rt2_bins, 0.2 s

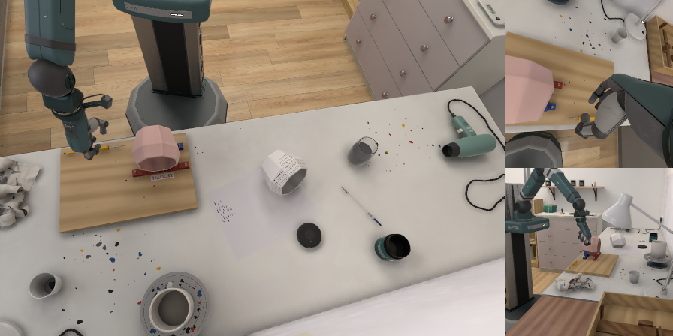R 593 -34 141, -43 17 -89, 85 -25 -46, 15, tips 17 25 106, 17 66 107, 6 44 74. Base. Camera 959 308 891, -40 9 -91, -5 99 12

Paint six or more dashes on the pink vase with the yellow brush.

0 126 119 117 119 111 151 224 128 129 128 128 128 128 128 128 127 128 128 128
